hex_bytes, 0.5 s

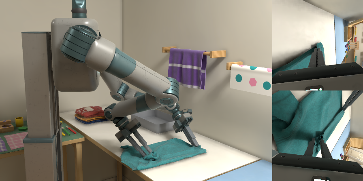R 55 594 1392, 65 73 -21, 70 -68 -23, 25. L 318 604 1517, 42 66 -62, 37 -75 -55, 2. Base. Camera 631, 0 20 98, 100 -1 0

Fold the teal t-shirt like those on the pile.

7F681A83680980A80EF74800800800800800800FFF800800800
